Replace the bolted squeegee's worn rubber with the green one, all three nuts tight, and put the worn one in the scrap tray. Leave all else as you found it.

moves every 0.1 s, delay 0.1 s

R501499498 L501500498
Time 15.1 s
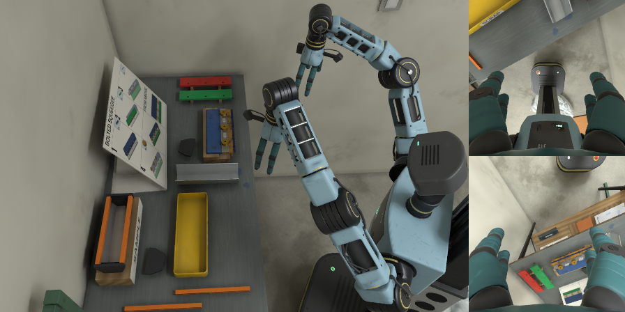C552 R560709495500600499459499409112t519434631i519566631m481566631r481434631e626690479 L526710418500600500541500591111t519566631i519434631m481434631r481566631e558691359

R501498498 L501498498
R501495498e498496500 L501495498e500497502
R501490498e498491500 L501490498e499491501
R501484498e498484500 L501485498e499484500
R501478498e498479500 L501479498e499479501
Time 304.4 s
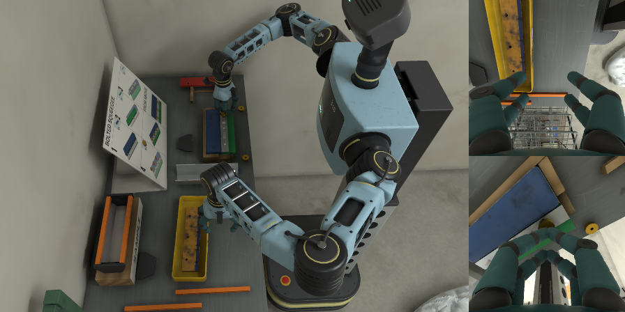C552 R492760507510599497531500595000t518496630i519506631m481505630r481495631e548691553 L490737374500600500600500505054t519535631i519465631m481465630r481534631e539664317

R499499512500421500500
R497499511500421500500
R495499510500421500500
R493500508500421499500
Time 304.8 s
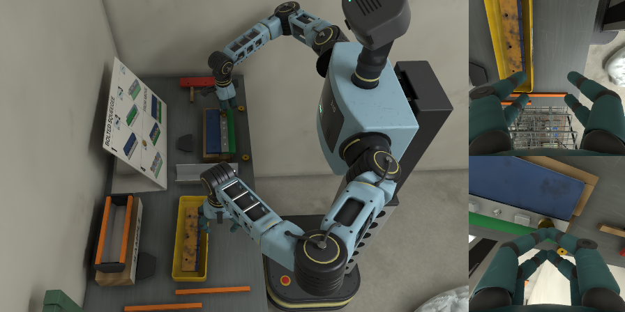C552 R491760511509599506445500584000t518496630i519506631m481505630r481495631e547690553 L490737374500600500600500505054t519535631i519465631m481465630r481534631e539664317

R491500505500420499500
R490500503500420499500
R490499500500420500500
R490500499500425500500
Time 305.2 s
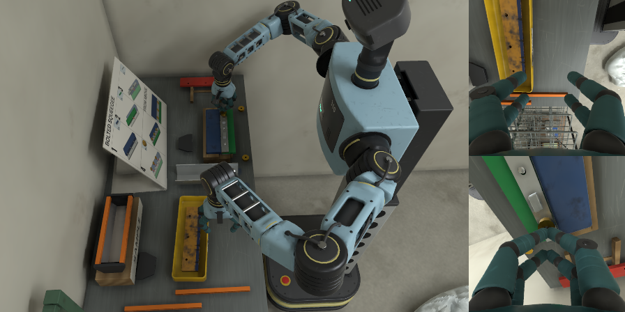C552 R488760513501599510400500509000t518496630i519506631m481505630r481495631e547689553 L490737374500600500600500505054t519535631i519465631m481465630r481534631e539664317

R493504498500446500500
R497509499500474500500
R503509500500513500500
R508507502500546500500
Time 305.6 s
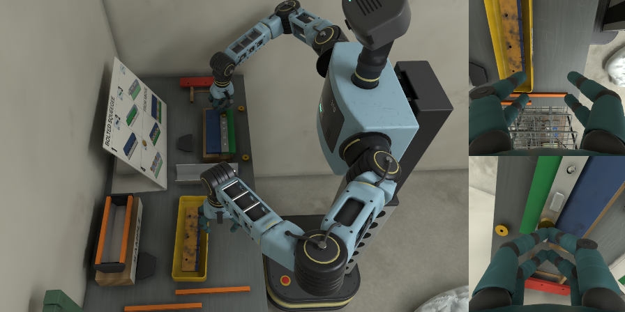C552 R485761512495599509411500455000t518496630i519506630m481505630r481495631e547689553 L490737374500600500600500505054t519535631i519465631m481465630r481534631e539664317

R512507501500568500500
R513507500501577500500
R512506498501580500500
R512506495501581500500
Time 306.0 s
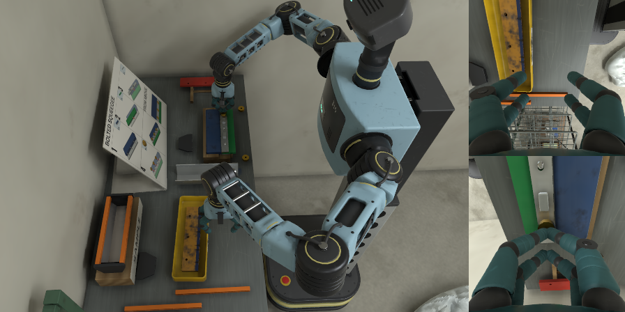C552 R488761513502600509403499524000t518496630i519505630m481505630r481495631e547690553 L490737374500600500600500505054t519535631i519465631m481465630r481534631e539664318

R510506493501581499500e497504498
R508506491500581499500
R506506490500581499500t501515492i500477487m500478487r500523486
R504506489500581499500t501512495i500483491m500483491r500517491
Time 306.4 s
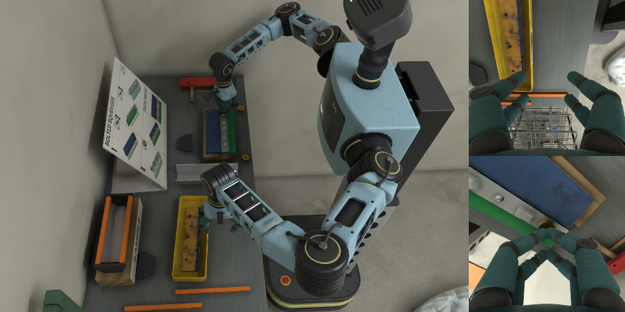C552 R491761510508600504458500591000t518496630i519505630m481505630r481495631e547691553 L490737374500600500600500505054t519535631i519465631m481465630r481534631e539665318

R501506489500581499500i500482491
R499507490500581499500t501513494i500481490m500482490r500519490
R497507491500581499500i500479489m500480489r500520488
R495507492499581499500t501514493i500478488m500479488r500521488
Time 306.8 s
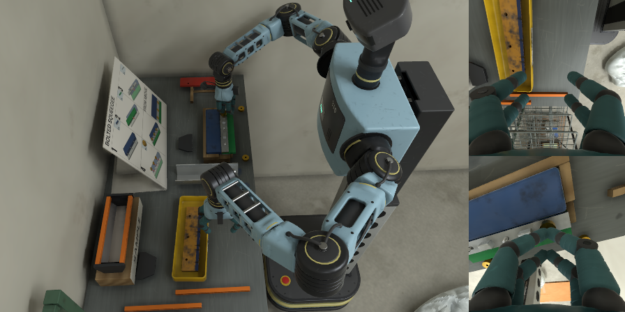C552 R491761506507600496545500589000t518496630i519506630m481505631r481495631e548692553 L490737374500600500600500505054t519535631i519465631m481465630r481534631e539665318

R493507493499581499500t500515492i500477487m500478487r500522486
R492506495498581499500t500516492i500476487m500477487r500523486
R491506497498580499500t500516491i500475485m500476485r500524485
R490506499498580500500
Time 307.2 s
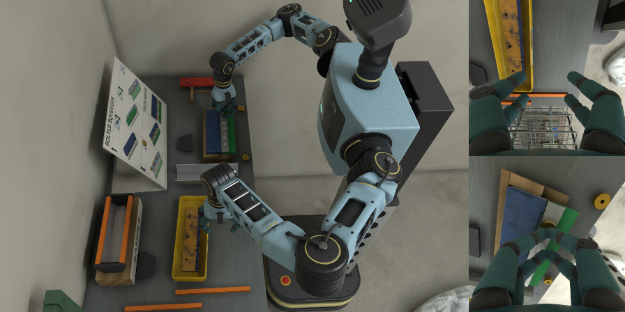C552 R488761504501600491598501520000t518496630i519506630m481505631r481495631e549692553 L490737374500600500600500505054t519535631i519465631m481465630r481534631e539665318

R491506502498581500500
R491506504498581501500
R492506506498581501500e501501500
R493506508498581501500
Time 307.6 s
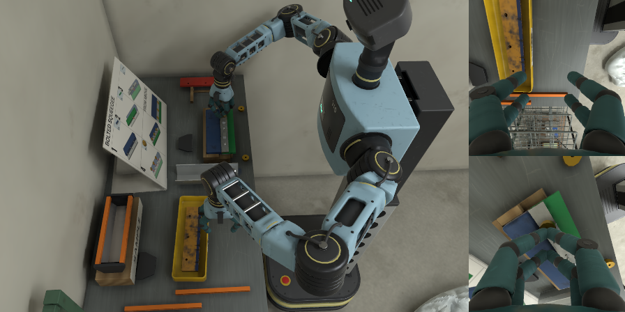C552 R485761505493600494577501436000t518496630i519506630m481505631r481495631e549693553 L490737374500600500600500505054t519535631i519465631m481465630r481534631e539665318

R495506509499581501500
R497506510499581501500
R500506511499581502500
R502506510500577502500
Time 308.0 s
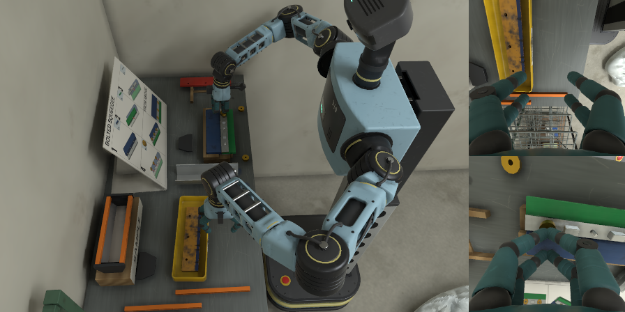C552 R483761509491600501498501400000t518496630i519505630m481505631r481495631e549694553 L490737374500600500600500505054t519535631i519465631m481465630r481534631e539665318

R502506507500556502500
hold
hold
R499506501500505501500
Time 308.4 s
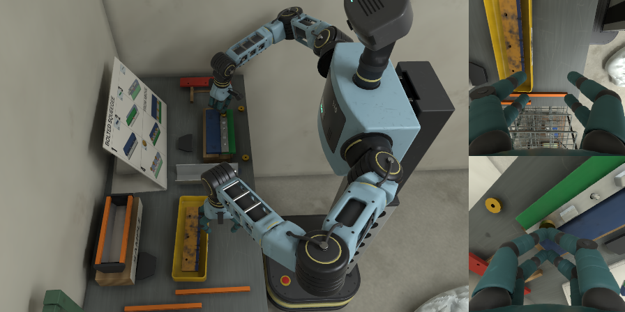C552 R484761511492600506443500418000t518495630i519505630m481505631r481495631e549695552 L490737374500600500600500505054t519535631i519465631m481465630r481534631e539665318

hold
hold
hold
R497501497500477501500
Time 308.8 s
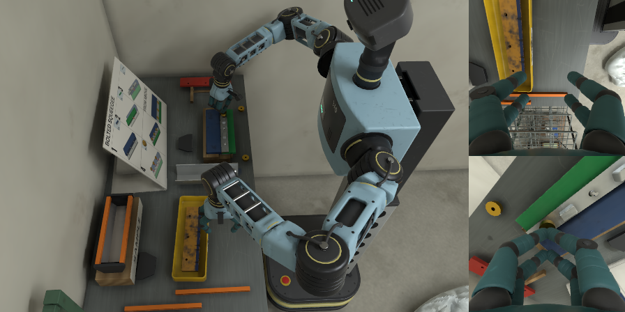C552 R484761511492600506442500419000t518495630i519505630m481505631r481495631e549695552 L490737374500600500600500505054t519535631i519465631m481465630r481534631e539665318

R496496494500453501500
R496495491500434501500
R499496489500427501500
R504497489500425500500r500524485
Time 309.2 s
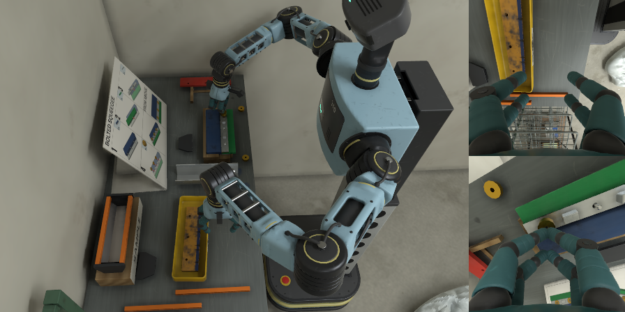C552 R482760509490600501488500401000t518496630i519506631m481505631r481495631e550693553 L489737374500600500600500505054t519535631i519465631m481465630r481534631e539665317

R506498489500425500500
R507499490500425500500
R508500491500424500500
R510500494500424500500
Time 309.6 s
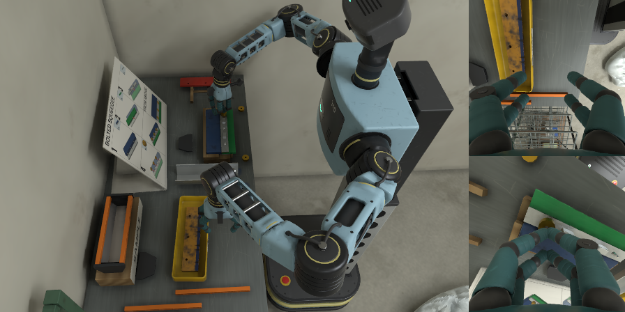C552 R484760505492599493566500425000t518496630i519506631m481505631r481495631e550693553 L490737374500600500600500505054t519535631i519465631m481465630r481534631e539665317

R511500496500424500500
R512499498500424500500e496495500
R512499500500424499500e495497499
R512499502500424499500
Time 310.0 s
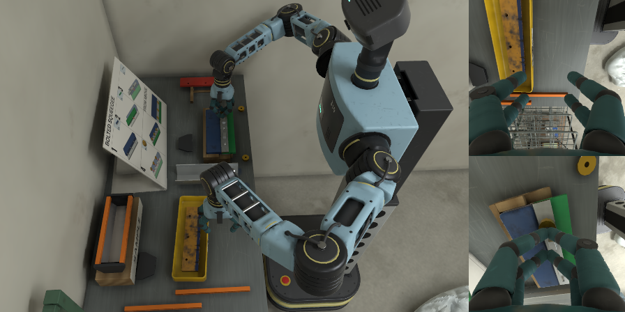C552 R488760504500600490600500502000t518496630i519506631m481505631r481495631e549691553 L490737374500600500600500505054t519535631i519465631m481465630r481534631e539665317

R511500504500425499500
R509500506500425499500
R508501508500428499500
R506505506499448499500
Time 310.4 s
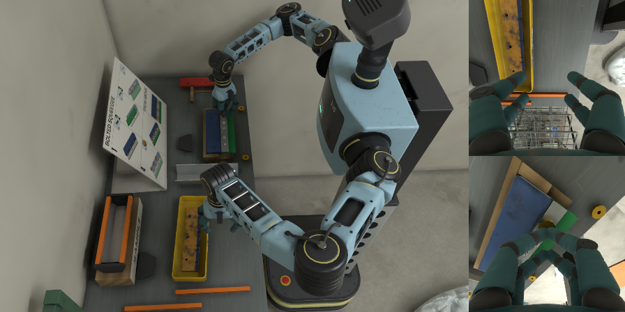C552 R491760505508599494564500577000t518496630i519506631m481505631r481495631e548691553 L490737374500600500600500505054t519535631i519465631m481465630r481534631e539664317

R503509503499475500500
R500509498500513500500
R497507494500543501500
R495507493500563500500
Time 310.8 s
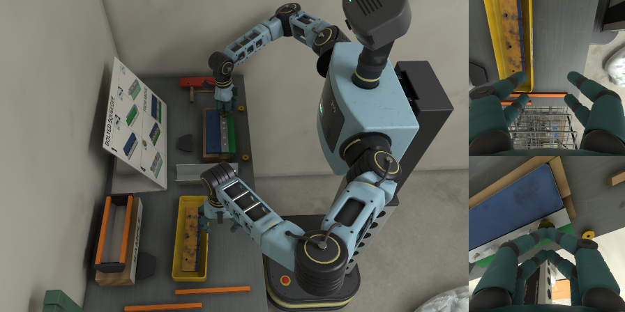C552 R492761506509600496545500589000t518496630i519506630m481505631r481495631e548692553 L490737374500600500600500505054t519535631i519465631m481465630r481534631e539664318

R493506493499572500500
R492506495499575500500
R492506496499576500500
R492506499498577500500
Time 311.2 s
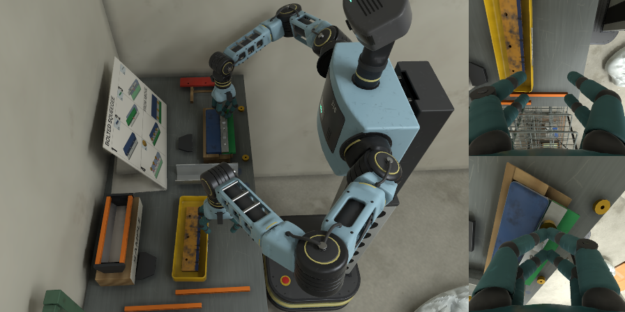C552 R488761504502600492595501532000t518496630i519505630m481505631r481495631e549692553 L490737374500600500600500505054t519535631i519465631m481465630r481534631e539665318

R492506501498573500500
R495506501498553500500
R498506501498530499500
hold
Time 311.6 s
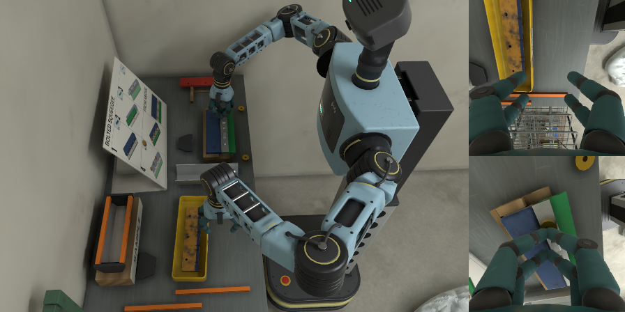C552 R485761504495600492592501461000t517496630i519505630m481505631r481495631e549693553 L490737374500600500600500505054t519535631i519465631m481465630r481534631e539665317

hold
R503506500499502500500
hold
hold
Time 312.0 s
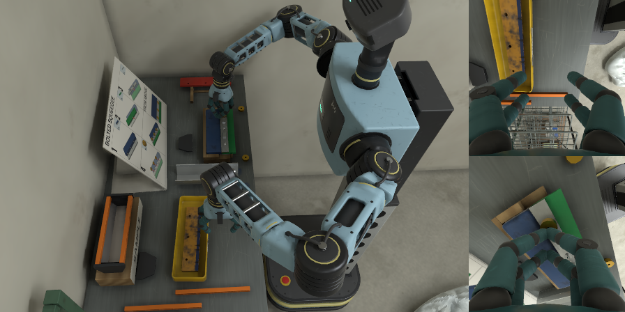C552 R485761504495600492590501456000t517496630i519505630m481505631r481495631e549693553 L490737374500600500600500505054t519535631i519465631m481465630r481534631e539665317

R503506500
R504503500498495499500t501514493i500479488m500480488r500520487
R506496499497484500500t501500498i500495496m500495495r500505495
R508492500495470500500t501484501i500514501m500514500r500486500
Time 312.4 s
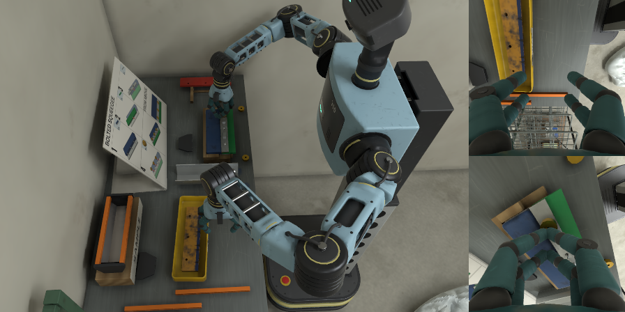C552 R485761504496599491592500461000t518495630i519506630m481506630r481495630e549693553 L490737374500600500600500505054t519535631i519465631m481465630r481534631e539665317

R508491501491456501500t501479501i500520501m500520501r500479501
R509492501489447500500
R509495502488441499500
R508498503490439498500i500505500m500505500
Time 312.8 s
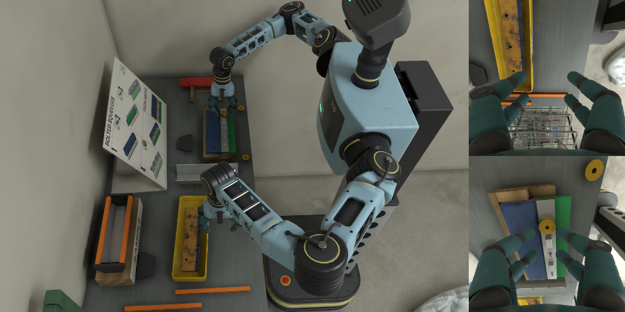C552 R488759504504598480599499515033t519475631i519524631m481524631r481476631e551691554 L490737374500600500600500505054t519535631i519465631m481465630r481534631e539664317

R507500503494438498500
R506502504497444499500e484509491
R505504503499455499500e485506492
R504508502500470500500
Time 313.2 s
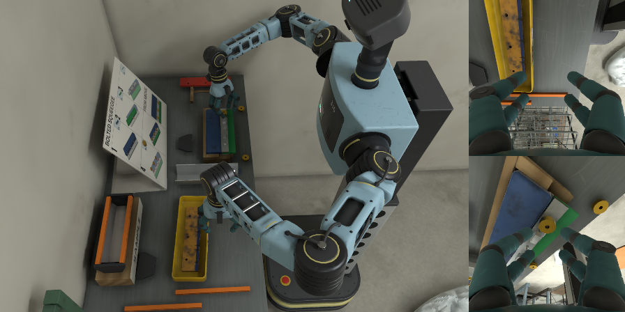C552 R490759506518597482571500571036t519474631i519526631m481526631r481474631e547693552 L489737374500600500600500505054t519535631i519465631m481465630r481534631e539665317

R503513501500484500500
R502514501
hold
hold
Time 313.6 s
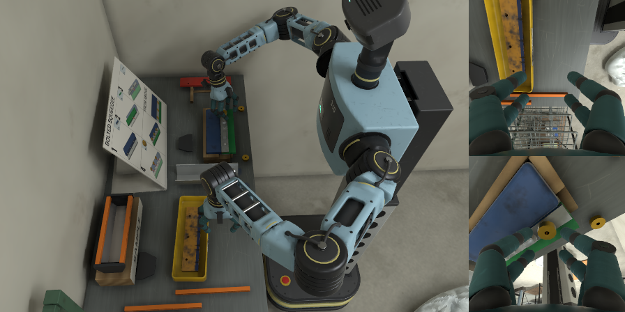C552 R491763506521597484560500580036t519474631i519526631m481526631r481474631e545694551 L490737374500600500600500505054t519535631i519465631m481465630r481534631e539664317

R501501499
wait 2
R501500500
Rt500506500i500494500m500494500r500506500
Rt500505500i500496500m500496500r500504500
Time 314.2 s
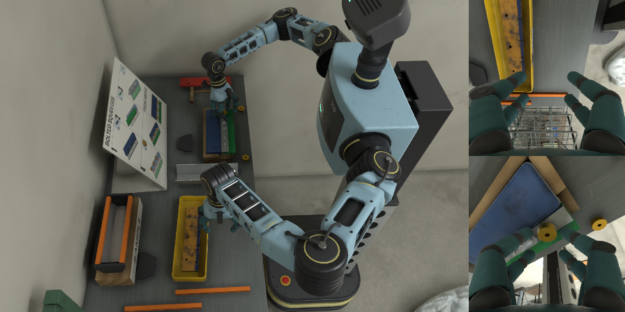C552 R491763506521597484560500580036t519474631i519526631m481526631r481474631e545695551 L490737374500600500600500505054t519535631i519465631m481465630r481534631e539665317

Rt500506498i500490497m500490497r500510497
Rt500513495i500479492m500479492r500521492
Rt500520492i500470486m500470486r500530486
R501499499t500518493i500471486r500525488
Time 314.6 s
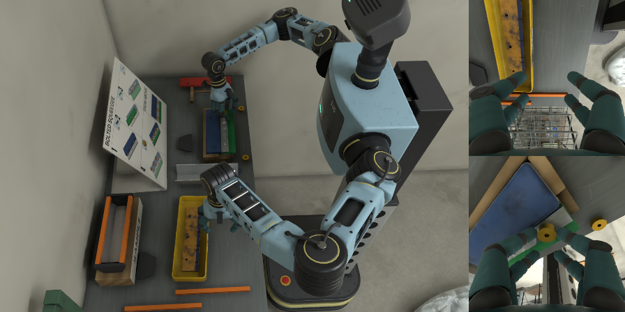C552 R491764506521597484560500580020t519482629i519518630m481510627r481490627e546695551 L490737374500600500600500505054t519535631i519465631m481465630r481534631e539665317

Rt500519493i500471486m500485492r500516492
hold
hold
Ri500470485m500485492
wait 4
R501499499500501500500
R501499498500510500500
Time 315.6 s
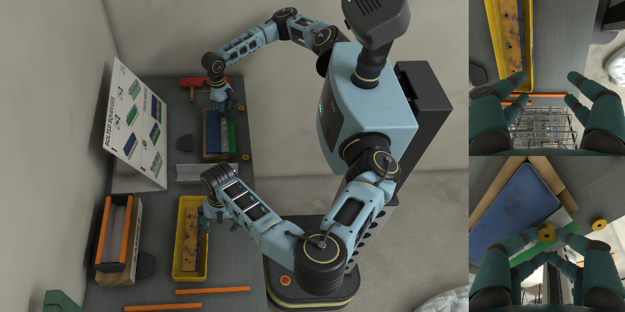C552 R491764506521597484560500580019t519483629i519518630m481506626r481495626e545695551 L490737374500600500600500505054t519535631i519465631m481465630r481534631e539665317

R500499497500521500500
R499499497500529500500
R498499497500532500500
R497499497500533501500
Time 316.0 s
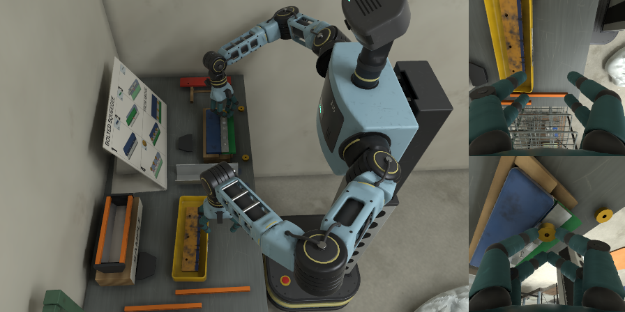C552 R490764505516597479579500561018t519483630i519517630m481506626r481495626e547694552 L490737374500600500600500505054t519535631i519465631m481465630r481534631e539665317

R497499498500534501500
R497499498500534501500
R497499498500534500500t500512496i500478491m500492497r500508497
R497499499500534500500t500509497i500484494m500497499r500502499
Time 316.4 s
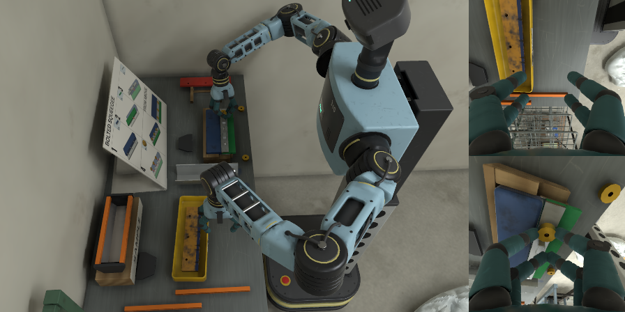C552 R489764504507597475596500527018t519483630i519517630m481506626r481495626e550692554 L490737374500600500600500505054t519535631i519465631m481465630r481534631e539665317

R497499499500532500500r500503499
R498499499500523500500
Rt500510496i500482493m500495497r500505497
Rt500513495i500479491m500492496r500508495
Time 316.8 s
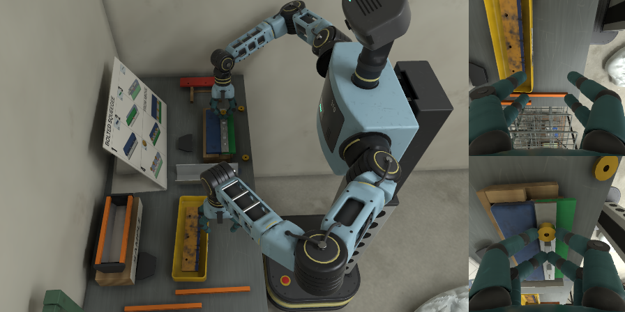C552 R488764504500597474600500499019t518482630i519517630m481506626r481494627e552690555 L490737374500600500600500505054t519535631i519465631m481465630r481534631e539665317

Rt501515494i500476489m500489494r500511494
Rt501516493i500474487m500487493r500513493
Rt501518492i500471485m500484491r500516491
R500499500500507500500
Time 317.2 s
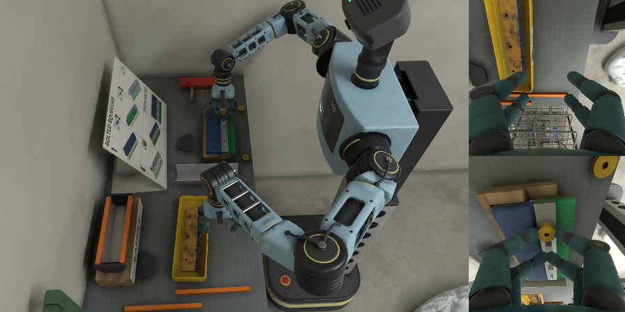C552 R487764504500597474600500498018t518483630i519517630m481506626r481495626e552690555 L490737374500600500600500505054t519535631i519465631m481465630r481534631e539665317

R499499500500518500500
R497499501500529501500
R497499501500535501500
R497499501500538501500
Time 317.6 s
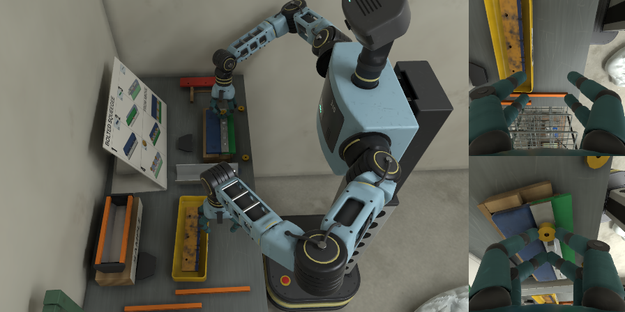C552 R486764504493597475596500473018t518483630i519517630m481506626r481495626e554689556 L490737374500600500600500505054t519535631i519465631m481465630r481534631e539665317

R497499502500538500500
R497499502500532500500
R498499501500520500500
hold
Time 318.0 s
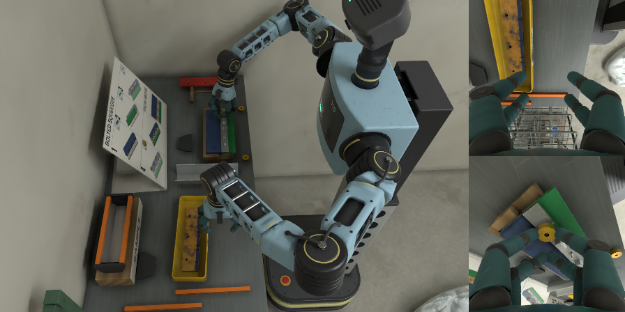C552 R485764505485597479580500440018t518483630i519517630m481506626r481495626e555688556 L490737374500600500600500505054t519535631i519465631m481465630r481534631e539665317

hold
hold
hold
R500499500500508500500
R499499501500515500500
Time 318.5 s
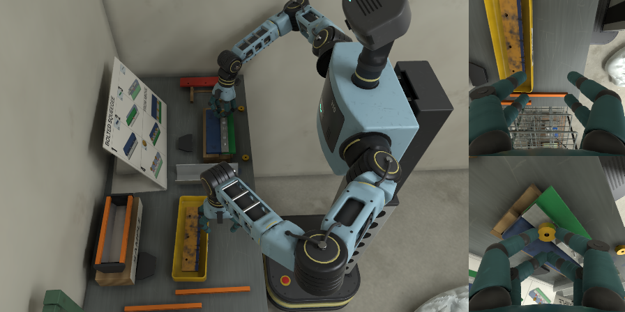C552 R485764505484597480578500438018t518483630i519517630m481506626r481495626e555688556 L490737374500600500600500505054t519535631i519465631m481465630r481534631e539665317

R499499502500520501500
R499499502500520501500
R500499501500515501500
R500499501500509500500
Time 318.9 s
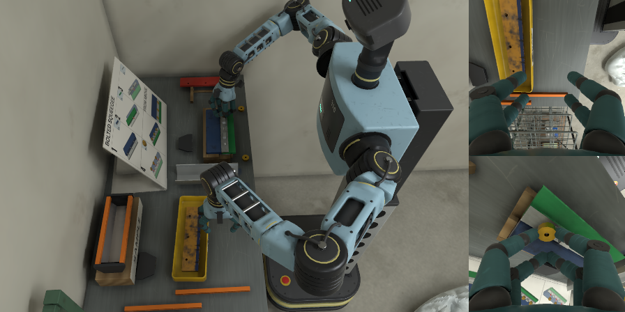C552 R484764506480596483564500423018t518483630i519517630m481506626r481495626e556687556 L490737374500600500600500505054t519535631i519465631m481465630r481534631e539665317

hold
Ri499471485
Ri499471485
Ri499471485
Rt501510497i499484494m500492496r500508496
Rt500499500i500500501m500499500r500499500
Rt500498500i500502500m500502500r500498500
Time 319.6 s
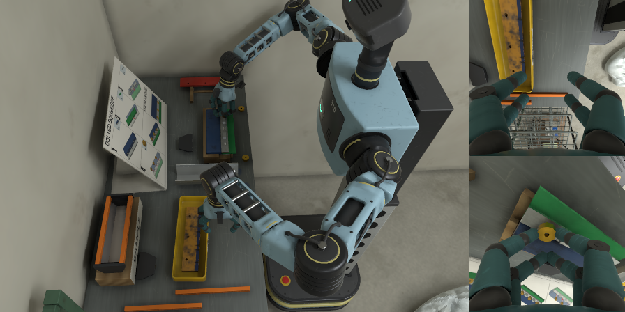C552 R484763506480597484562500421019t518482630i519518630m481506626r481494626e556687556 L490737374500600500600500505054t519535631i519465631m481465630r481534631e539665317

Rt500496500i500504500m500504500r500496500
R501500499t500493500i500506499m500511502r500489502
Ri500507499m500514503r500486503
Rt501497500i500504500m500513503r500487503
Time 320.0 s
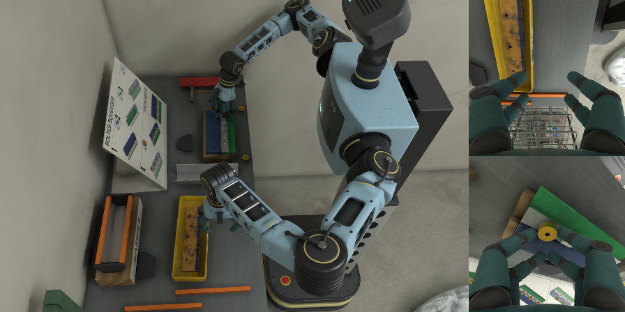C552 R484763506479597484561500421031t518476630i519523630m481513627r481487628e556688556 L490737374500600500600500505054t519535631i519465631m481465630r481534631e539665317

Rt501499501m500510503r500491503
Ri500500501r500494502
Rm500504501r500496501
R501492500
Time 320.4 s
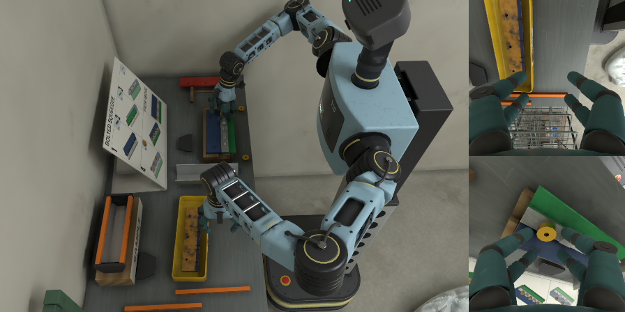C552 R484764506479597484561500421036t519474631i519526631m481524631r481476631e556688556 L490737374500600500600500505054t519535631i519465631m481465630r481534631e539665317

R501478500500499500500
R504468502500490500500
R509467504500476500500
R515475506500459500500
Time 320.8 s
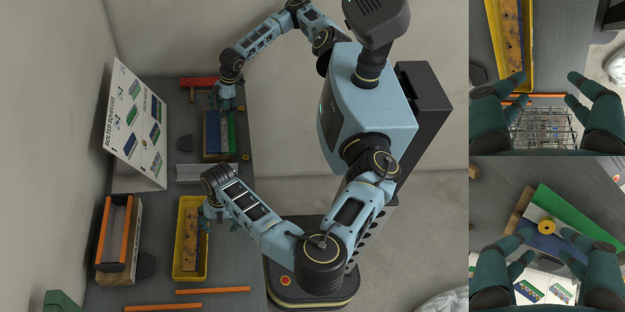C552 R485757506480597483565500424036t519474631i519526631m481526631r481474631e558683558 L490737374500600500600500505054t519535631i519465631m481465630r481534631e539665317

R520486509500444499500
R524496512500433499500
R526501515500428499500
R527503517500426499500
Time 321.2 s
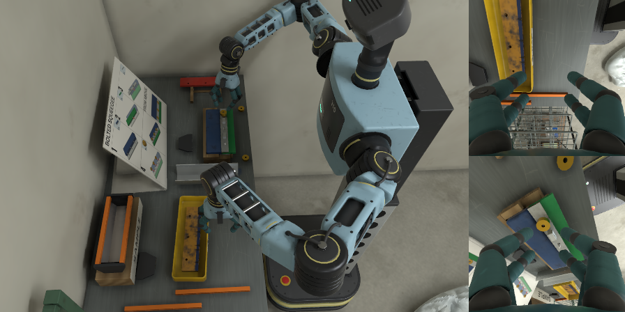C552 R491752509494597475597500476036t519474631i519526631m481526631r481474631e560680558 L490737374500600500600500505054t519535631i519465631m481465630r481534631e539665317

R527503518500426499500
R527503520500426500500
R526502521500426499500
R525502523500426499500
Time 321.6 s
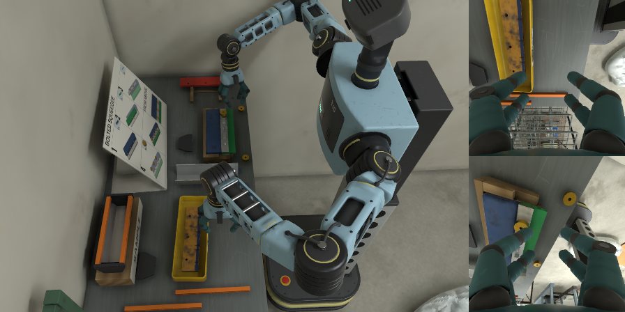C552 R500754515514597479583500556036t519474631i519526631m481526631r481474631e560680558 L490737374500600500600500505054t519535631i519465631m481465630r481534631e539665317

R522503523500428499500
R519503522500435499500
R515502518500447499500
R510501512500463499500
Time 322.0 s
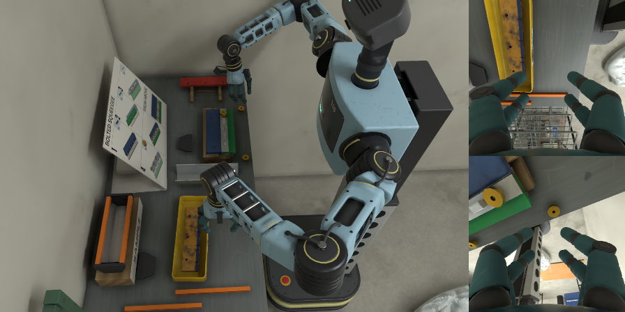C552 R507755523525597495519500598036t519474631i519526631m481526631r481474631e560680558 L490737374500600500600500505054t519535631i519465631m481465630r481534631e539665317

R506500506
hold
hold
hold
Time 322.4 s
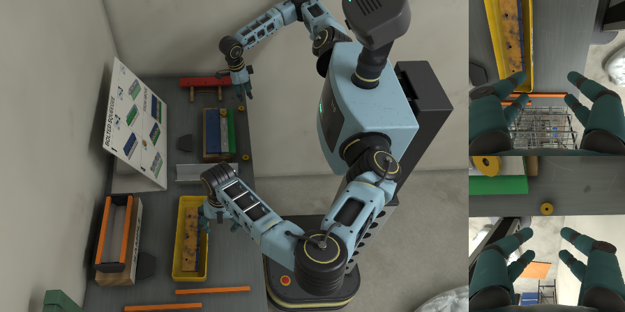C552 R509755525526597501494500600036t519474631i519526631m481526631r481474631e560680558 L490737374500600500600500505054t519535631i519465631m481465630r481534631e539665317

hold
R502515500
R503530499
R503541499
R502541499501499501500
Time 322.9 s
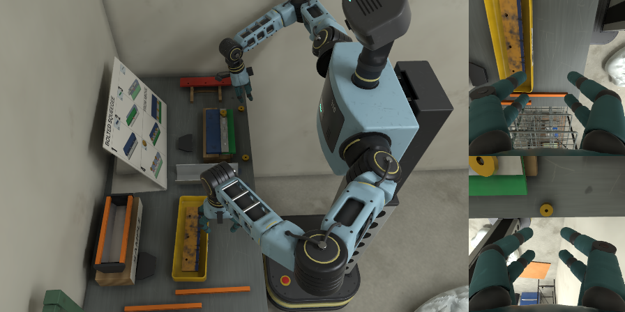C552 R509761525527596501495500600036t519474631i519526631m481526631r481474631e559683558 L490737374500600500600500505054t519535631i519465631m481465630r481534631e539665317

R501538500
R502532500
R502522500500500501500
hold
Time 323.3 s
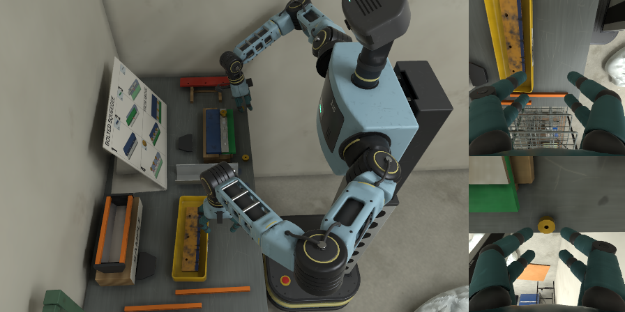C552 R510773525526596502494500600036t519474631i519526631m481526631r481474631e557688556 L490737374500600500600500505054t519535631i519465631m481465630r481534631e539665317

hold
R501500499
hold
hold
hold
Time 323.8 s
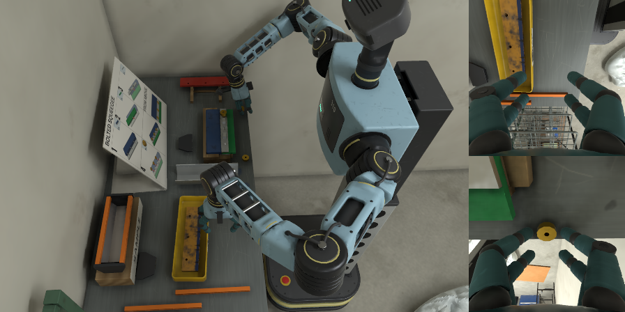C552 R510775525526597502494500600036t519474631i519526631m481526631r481474631e557689556 L490737374500600500600500505054t519535631i519465631m481465630r481534631e539665317

Rt500506500i500494500m500495500r500505500
Rt500502500i500497500m500498500r500502500
Rt500505498i500492498m500492498r500508498
Rt500505500i500495500m500496500r500504500
hold
